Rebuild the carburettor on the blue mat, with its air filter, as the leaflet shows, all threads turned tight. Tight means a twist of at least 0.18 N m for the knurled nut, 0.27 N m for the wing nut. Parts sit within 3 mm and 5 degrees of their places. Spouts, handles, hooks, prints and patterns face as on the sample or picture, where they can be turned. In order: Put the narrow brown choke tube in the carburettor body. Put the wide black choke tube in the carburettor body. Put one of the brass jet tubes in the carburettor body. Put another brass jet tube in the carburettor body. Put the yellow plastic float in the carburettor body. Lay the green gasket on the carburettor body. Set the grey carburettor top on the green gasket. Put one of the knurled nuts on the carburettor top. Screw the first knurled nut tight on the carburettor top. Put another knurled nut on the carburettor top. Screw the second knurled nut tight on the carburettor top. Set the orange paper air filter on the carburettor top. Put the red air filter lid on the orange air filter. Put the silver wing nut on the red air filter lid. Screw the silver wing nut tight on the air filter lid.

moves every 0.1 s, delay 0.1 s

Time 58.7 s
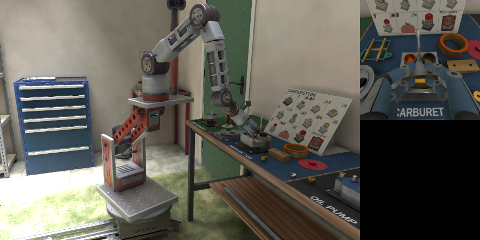C514 R591596570568569525536498407016t518484647i518516647m482518647r482483647e528464576

hold
Rt500498500i500502500m500487495r500512495
Rt500495500i500505500m500491495r500508495
Rt500492500i500508500m500495496r500505496
Rt500494500i500506500m500496496r500504496
Rm500497497r500503497
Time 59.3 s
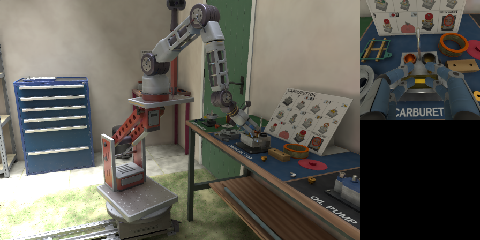C514 R591596570568569525536498407028t518478647i518522647m482518645r482482645e528463576

Rm500498499r500502499
R500498500t500499500i500501500m500500499r500500499
R500490500t500496500i500505500m500505501r500495501
R500483500t500492500i500508500m500510501r500490501
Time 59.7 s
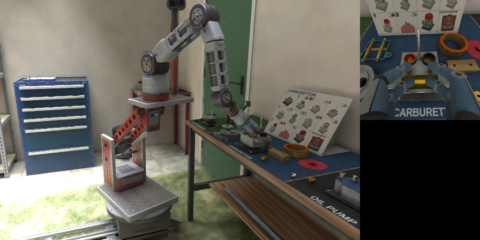C514 R591595570568569525536498407033t518475647i518524647m482519644r482481644e527462576

R500486500t500490500i500510500m500515502r500485502
Rt500489500i500511500m500516502r500485502
Rt500489500i500511500m500515501r500486501
Rt500489500i500512500m500513500r500487500
